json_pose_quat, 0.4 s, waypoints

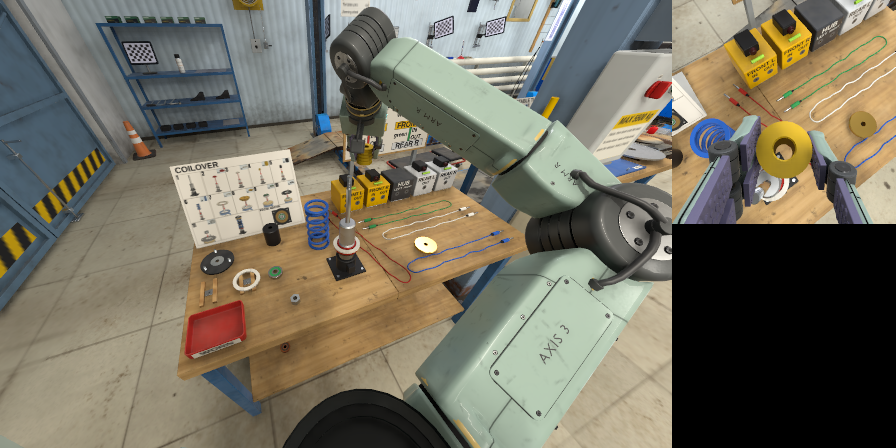R 762 114 401, 58 3 -82, 6 -100 0, 38. Base. Head 17 41. Camera 236 25 623, 72 22 -66, 30 -96 0
{"arm": {"position": [0.762, 0.114, 0.401], "rotation": [0.008, -0.952, -0.029, -0.303], "gripper": 0.038}, "base": [0.000, 0.000, 0.000], "head": [0.300, 0.714]}

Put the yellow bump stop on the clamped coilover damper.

{"arm": {"position": [0.721, 0.139, 0.401], "rotation": [0.008, -0.953, -0.029, -0.302], "gripper": 0.026}, "head": [0.297, 0.714]}
